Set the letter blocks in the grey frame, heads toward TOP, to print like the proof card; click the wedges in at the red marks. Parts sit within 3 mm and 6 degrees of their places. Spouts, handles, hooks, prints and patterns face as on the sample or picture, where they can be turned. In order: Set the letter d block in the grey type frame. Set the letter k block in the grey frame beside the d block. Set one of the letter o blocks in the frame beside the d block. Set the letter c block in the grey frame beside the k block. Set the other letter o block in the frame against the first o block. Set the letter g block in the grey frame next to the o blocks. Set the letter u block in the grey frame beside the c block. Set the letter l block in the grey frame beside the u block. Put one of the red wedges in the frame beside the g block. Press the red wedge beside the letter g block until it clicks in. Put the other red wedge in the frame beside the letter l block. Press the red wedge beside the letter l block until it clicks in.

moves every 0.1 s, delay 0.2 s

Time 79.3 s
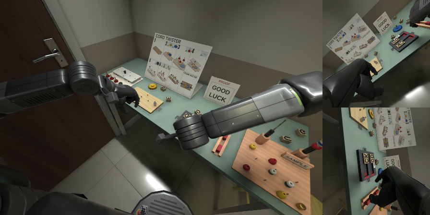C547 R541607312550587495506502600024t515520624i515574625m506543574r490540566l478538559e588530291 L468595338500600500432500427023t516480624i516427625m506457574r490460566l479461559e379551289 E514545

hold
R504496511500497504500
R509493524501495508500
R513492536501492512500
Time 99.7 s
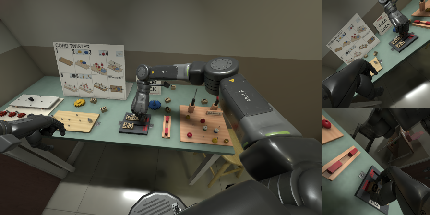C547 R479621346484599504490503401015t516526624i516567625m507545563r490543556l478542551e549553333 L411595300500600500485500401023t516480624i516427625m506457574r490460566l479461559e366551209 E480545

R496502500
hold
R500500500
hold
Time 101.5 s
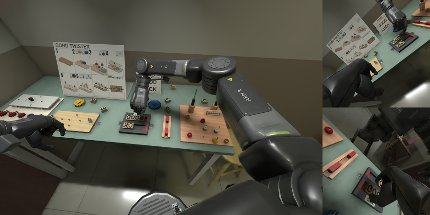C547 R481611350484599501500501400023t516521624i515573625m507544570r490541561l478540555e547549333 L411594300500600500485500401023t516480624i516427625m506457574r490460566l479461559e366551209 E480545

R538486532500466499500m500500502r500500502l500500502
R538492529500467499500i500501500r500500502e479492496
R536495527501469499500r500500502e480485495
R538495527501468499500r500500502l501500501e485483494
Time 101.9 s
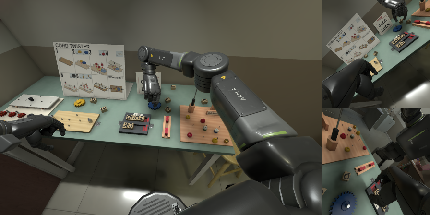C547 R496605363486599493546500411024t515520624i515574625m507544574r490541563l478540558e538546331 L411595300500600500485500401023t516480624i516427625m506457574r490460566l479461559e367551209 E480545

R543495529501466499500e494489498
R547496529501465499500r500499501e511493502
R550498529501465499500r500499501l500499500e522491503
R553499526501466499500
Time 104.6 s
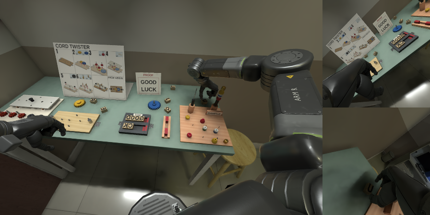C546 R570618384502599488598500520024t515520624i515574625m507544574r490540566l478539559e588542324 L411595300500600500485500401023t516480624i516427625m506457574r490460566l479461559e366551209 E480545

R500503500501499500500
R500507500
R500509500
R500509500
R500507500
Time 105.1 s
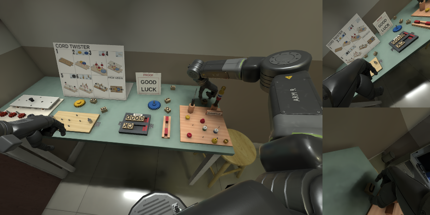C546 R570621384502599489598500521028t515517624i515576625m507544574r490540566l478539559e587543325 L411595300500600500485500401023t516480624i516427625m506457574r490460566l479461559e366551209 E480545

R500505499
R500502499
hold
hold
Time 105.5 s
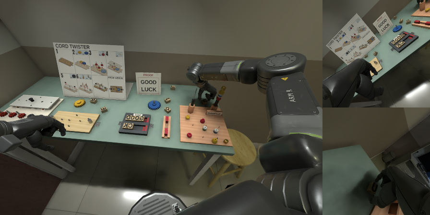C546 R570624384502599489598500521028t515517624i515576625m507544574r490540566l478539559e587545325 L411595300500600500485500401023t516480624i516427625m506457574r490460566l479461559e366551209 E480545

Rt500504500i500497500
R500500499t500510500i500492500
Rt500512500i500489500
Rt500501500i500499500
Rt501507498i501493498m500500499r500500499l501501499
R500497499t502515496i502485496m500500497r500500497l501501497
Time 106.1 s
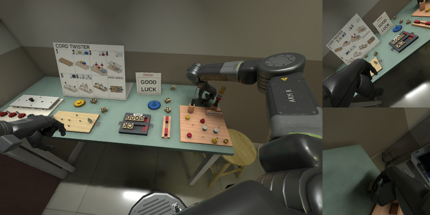C546 R570624384502599489598500521016t515525625i515569626m507544574r490540566l478539559e587545325 L411595300500600500485500401023t516480624i516427625m506457574r490460566l479461559e366551209 E480545

R500490498t502520494i503480494
R496481498500501501500m500500497r500500497
R480477500500505504500t501520494i502481494m500500497r500500497l501500498
R464478502500508507500m500500497l501500498
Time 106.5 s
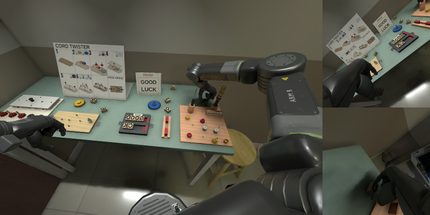C547 R570622384502599489598500521014t515527624i516568625m507544571r490540563l479540557e587543324 L411595300500600500485500401023t516480624i516427625m506457574r490460566l479461559e366551209 E480545

R454481503500508507500m500500497r500500497l500500498
R449484502500506507500t502520494m500500497r500501497l500500498
R448488499500500506500
R449492495499493505500m500500497r500501497l500501498
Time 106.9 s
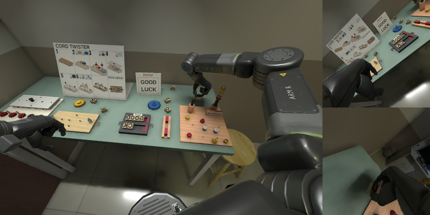C546 R553613385492599489599509511014t515527624i515568625m507544567r490540560l479540554e578541328 L411595300500600500485500401023t516480624i516427625m506457574r490460566l479461559e366551209 E480545

R448496490499485504500
R449499484500478502500e480493503
R451500479500472501500m500501498r500501499l500501499
R453501474500469501500
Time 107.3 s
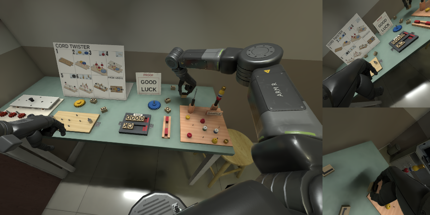C547 R531611382487598487596516525014t515527624i515568625m507544564r490541557l478541552e568539330 L411595300500600500485500401023t516480624i516427625m506457574r490460566l479461559e366551209 E480545

R455502470500468500500
R457500468500468500500r500501499
R458498466500470500500
R460496465500473501500
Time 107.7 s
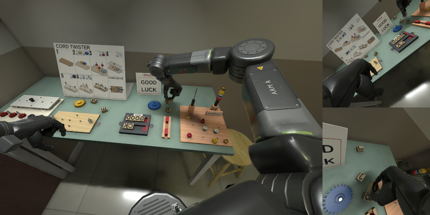C546 R510612371495598483574515565015t515527624i515568625m507545562r490542556l478542551e562537331 L411595300500600500485500401023t516480624i516427625m506457574r490460566l479461559e366551209 E480545

R460494463500474501500
R461494463500476501500e479492499
R462495463500478500500e475491498
R462497462499480500500
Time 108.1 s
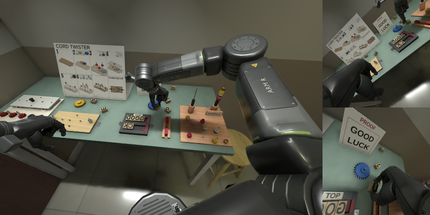C546 R493610355502598482542515589015t515527624i515568625m507545562r490542556l478542551e555534331 L411595300500600500485500401023t516480624i516427625m506457574r490460566l479461559e366552209 E480545

R463500463499482500500
R467507465500485499500
R478514475501491499500
R488518487501497499500
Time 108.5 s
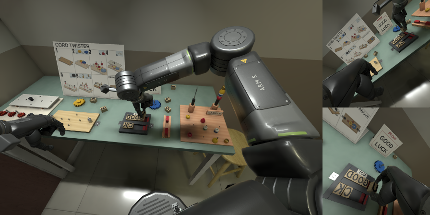C547 R476609339508598483515516598015t515527624i515568625m507545562r490542556l478542551e542532330 L411594300500600500485500401023t516480624i516427625m506457574r490460566l479461559e367551209 E480545

R496512496
hold
R502499500
hold
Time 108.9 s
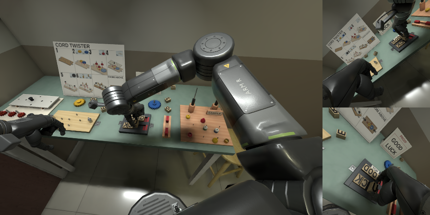C547 R471615334511598485510514598015t515527624i515568625m507545562r490542556l478542551e537535329 L412594300500600500485500401023t516480624i516427625m506457574r490460566l479461559e367551209 E480545

hold
hold
R502499500
hold
R502499500
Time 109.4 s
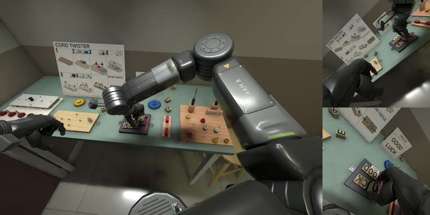C547 R471615334510598485510514598015t515527624i515568625m507545562r490542556l478542551e537535330 L412594300500600500485500401023t516480624i516427625m506457574r490460566l479461559e367551209 E480545

hold
hold
R502503500500499501500
R503508501499499502500
R503510501
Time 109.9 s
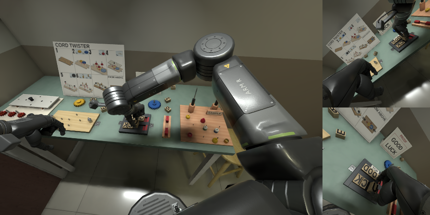C547 R472616335510598485509514599015t515527624i515568625m507545562r490542556l478542551e538536330 L412594300500600500485500401023t516480624i516427625m506457574r490460566l479461559e367551209 E480545

R502508500
R501505501501500500500
R501502502503500500500
R501501499508500500500
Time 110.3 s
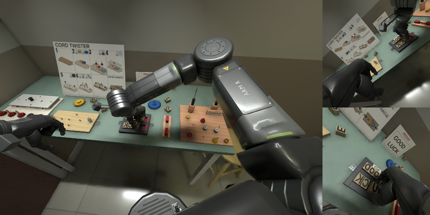C547 R472620335509598484509515598015t515527624i515568625m507545562r490542556l478542551e538538330 L412594300500600500485500401023t516480624i515427625m506457574r490460566l479461559e367551209 E480545

R501501496512500499500
R499503496510500499500
R498504497505500500500
R497504499
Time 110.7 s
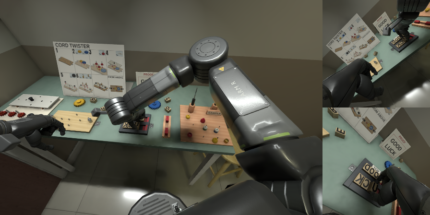C547 R472621335510599497509502600015t515527624i515568625m507545562r490542556l478542551e534538329 L412594300500600500485500401023t516480624i516427625m506457574r490460566l479461559e367551209 E480545

R496502500
R497500500
hold
hold
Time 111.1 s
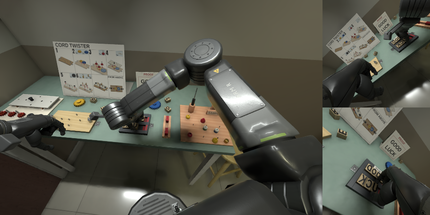C547 R470622335510600498509501600015t515527624i515568625m507545562r490542556l478542551e532539329 L412594300500600500485500401023t516480624i516427625m506457574r490460566l479461559e367551209 E480545

R502499499t501515496i503485496
Rt500505499i501495499
R502498499t500499500i500501500
Rt500499500i499501500
R502497500t500498500i499501500
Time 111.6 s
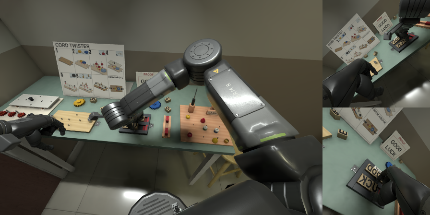C547 R470622335510600498509501600016t514526624i515568625m507545562r490542556l478542551e532539329 L412594300500600500485500401023t516480624i516427625m506457574r490460566l479461559e367551209 E480545

R501496500t500498500i500502500
R501493500t500497500i500503500
R501489500
R502480501t500497500m500499505r500500503l500499501
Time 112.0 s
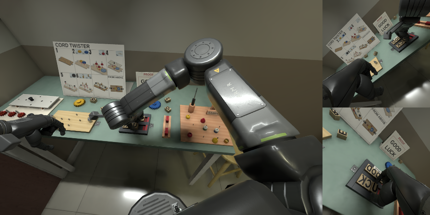C547 R470621335510600498509501600019t514524624i514571625m507545562r490542556l478542551e532538329 L412594300500600500485500401023t516480624i515427625m506457574r490460566l479461559e367551209 E480545

R505472504501502501500m500499506r500499504l501498505
R514468517501510504500t501498500m499501507r500498507l500499504
R523470532501517507500i501501500m499500506r500500504l500499503
R530477542502522509500m500500505r500500504l500500502
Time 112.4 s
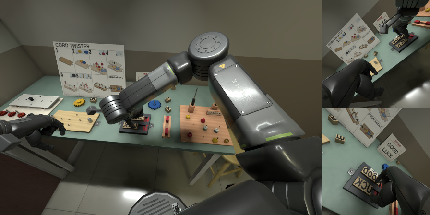C547 R471612336508600499511500599023t514521624i514573625m507544567r490542559l478540554e537532329 L412594300500600500485500401023t516480624i516427625m506457574r490460566l479461559e367551209 E480545

R534486547504524510500m500500502r500500502
R534493547505525510500m500500502l501500502
R533496547506525509500r500500502
R533497547507526509500r500500502l500500502
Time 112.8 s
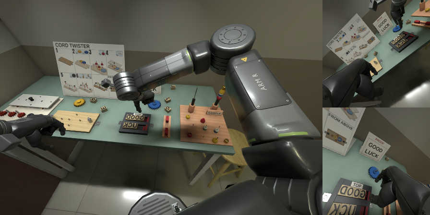C547 R483604355495600502543500590024t515520624i515574625m506544572r490541564l478540557e552531330 L412594300500600500485500401023t516480624i516427625m506457574r490460566l479461559e366551209 E480545

R533498546507526508500m500500501
R534500547508525507500r500499501e510506501
R533501547509525507500
R533502546510526506500l501499501
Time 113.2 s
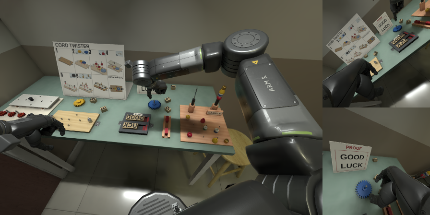C547 R497603376485598516574500567024t515520624i515574625m506544574r490541566l478540559e558534331 L411594300500600500485500401023t516480624i515427625m506457574r490460566l479461559e366551209 E480545

R533505546511526505500
R531505546511525504500
R530508545511524503500
R529515543511524502500
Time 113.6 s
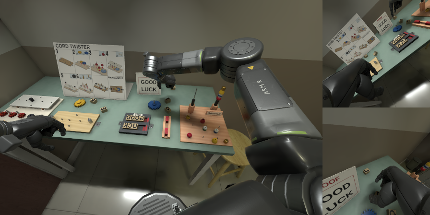C546 R511605398487593535594500535024t515520624i515574625m506544574r490540566l479539560e556541332 L411595300500600500485500401023t516480624i516427625m506457574r490460566l479461559e366551209 E480545

R525522539510521501500
R516524525507514500500
R509522512504507500500
R503513504502503500500
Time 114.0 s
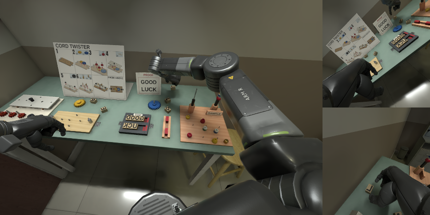C547 R523613416499586550600500502024t515520624i515574625m506544574r490540566l479539560e544553332 L411595300500600500485500401023t516480624i516427625m506457574r490460566l479461559e366551209 E480545

R502506501
hold
R501501499
hold
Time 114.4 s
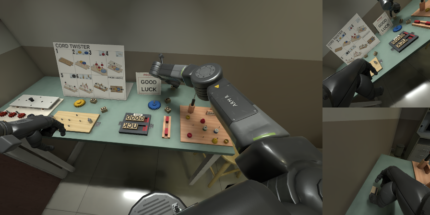C547 R524618418502585552600500497024t515520624i515574625m506544574r490540566l479539560e541557332 L411595300500600500485500401023t516480624i516427625m506457574r490460566l479461559e366551209 E480545

hold
R501503499t500497500i500502500
R500508498
R500510499
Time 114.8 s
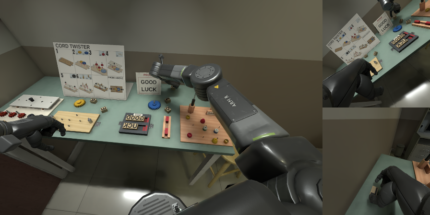C547 R524618418501585552600500498024t515520624i515574625m506544574r490540566l479539560e541557332 L411595300500600500485500401023t516480624i516427625m506457574r490460566l479461559e366551209 E480545

R501509499
R501507499
R501506499
hold
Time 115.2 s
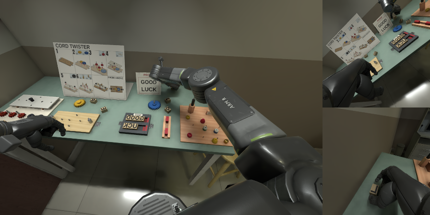C547 R524623418502585552600500498028t515517624i515576625m506544574r490540566l479539560e540560331 L411595300500600500485500401023t516480624i516427625m506457574r490460566l479461559e366551209 E480545

hold
hold
Rt500506500i500495500
R502500500t500511500i500490500
Rt500512500i500489500
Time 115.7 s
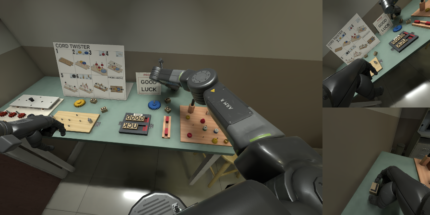C547 R524624418501585552600500498028t515517624i515576625m506544574r490540566l479539560e539561331 L411595300500600500485500401023t516480624i516427625m506457574r490460566l479461559e366551209 E480545

Rt500502500i500499500
Rt501507498i501493498m500500498r500500498l500501498
R501497499t501515496i502485496m500500497r500500497l500500497
R501488499t502519494i503481494m500500497
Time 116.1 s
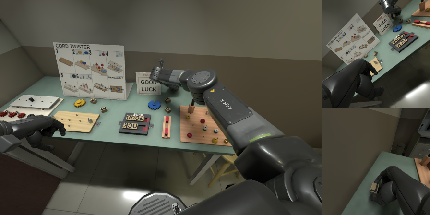C546 R524624418501585552600500498017t515525624i515569625m506544574r490540566l479539560e539561331 L411595300500600500485500401023t516480624i516427625m506457574r490460566l479461559e366551209 E480545

R500477497500499501500m500500497r500500497l501500497
R495471489500494501500t502520494i502480494m500500497r500500497
R491469479500489501500m500500497l501501498
R488472471500485501500m500500497r500500497l500500498
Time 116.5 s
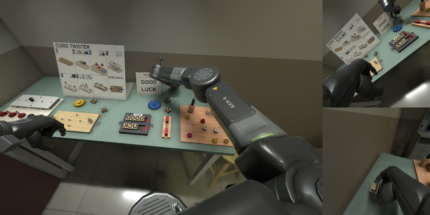C547 R523618417500585552600500499014t515527623i517568625m506544570r491540563l479539556e545554332 L411595300500600500485500401023t516480624i516427625m506457574r490460566l479461559e367551209 E480545

R484478463499481502500m500500497l500500498
R480484457499478503500
R476488453499475503500m500500497r499501497l500501498
R475491451498473502500
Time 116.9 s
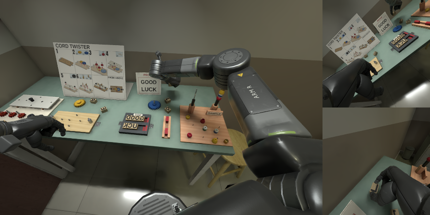C546 R516608404486585551597502524014t515526624i515567625m506544566r491540560l479539553e562541332 L411595300500600500485500401023t516480624i516427625m506457574r490460566l479461559e366551209 E480545

R475494450498473502500
R474496450498473502500m500501498r500501499l500501499e518490494
R474497451498473502500e516490494
R474498451498473502500
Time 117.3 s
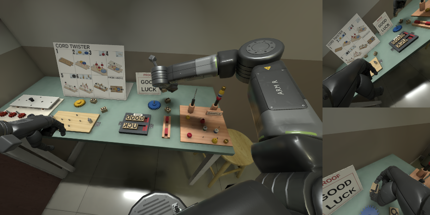C546 R504604382465585540581506559014t515526624i515567625m506544564r490541557l479540552e572536329 L411595300500600500485500401023t516480624i516427625m506457574r490460566l479461559e366551209 E480545

R475501451497474502500r500502499
R474501452497473502500
R474503452497473502500
R473506452498473502500
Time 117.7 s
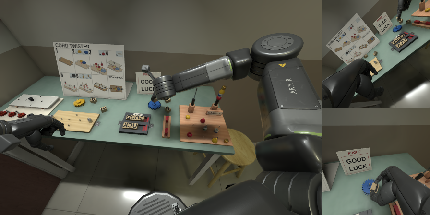C547 R492603360451585520551510585015t515526624i515567625m506545563r490542556l478541551e577534327 L411594300500600500485500401023t516480624i516427625m506457574r490460566l479461559e366551209 E480545

R474512454498474501500e493504503
R478518461498478501500e488506504
R486522474498486501500e491512505
R494522486499493500500
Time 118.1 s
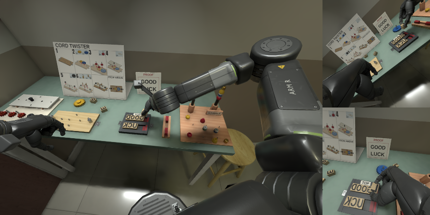C547 R481607340446584497515513598015t515526624i515567625m506545563r490543556l478541551e574536329 L411594300500600500485500401023t516480624i516427625m506457574r490460566l479461559e366551209 E480545

R499512495499497500500
hold
hold
hold
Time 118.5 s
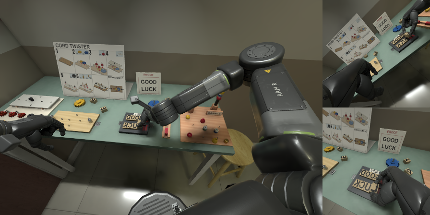C547 R478615334447584490505515599015t515526624i515567625m506545563r490543556l478541551e572540330 L411595300500600500485500401023t516480624i516427625m506457574r490460566l479461559e366551209 E480545

R500499501501501495500
R499499502501501489500
R498499501501501487500
R499499501501501489500
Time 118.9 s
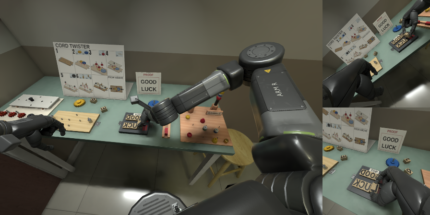C547 R478615334451587491506514599015t515526624i515567625m506545563r490543556l478541551e568538330 L411594300500600500485500401023t516480624i516427625m506457574r490460566l479461559e366551209 E480545

R500504500500501493500
R501508500
R502510500500500500500
R502508500
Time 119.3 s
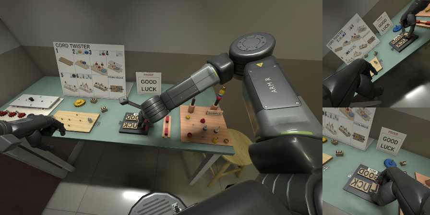C546 R478617335463593492509512599015t515526624i515567625m506545563r490543556l478541551e562536331 L411595300500600500485500401023t516480624i516427625m506457574r490460566l479461559e367551209 E480545

R501505501501500500500
R501502502503500500500
R501501500508500499500
R501502497512500499500
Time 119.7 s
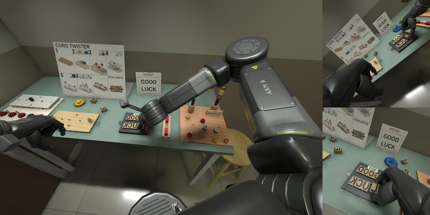C547 R478620335463593493509511599015t515526624i515567625m506545563r490543556l478541551e561538331 L411594300500600500485500401023t516480624i516427625m506457574r490460566l479461559e366551209 E480545

R500504497510500500500
R498506498505500500500
R497504500502500500500
R496503500
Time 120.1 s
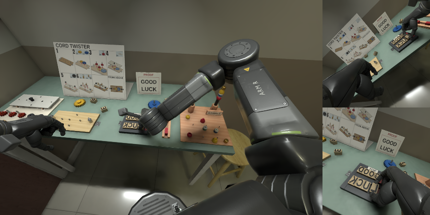C546 R477621335464593505509498600015t515526624i515567625m506545563r490543556l478541551e556540332 L411594300500600500485500401023t516480624i516427625m506457574r490460566l479461559e366551209 E480545

Rt500520494
hold
hold
Rt501515496i502486496
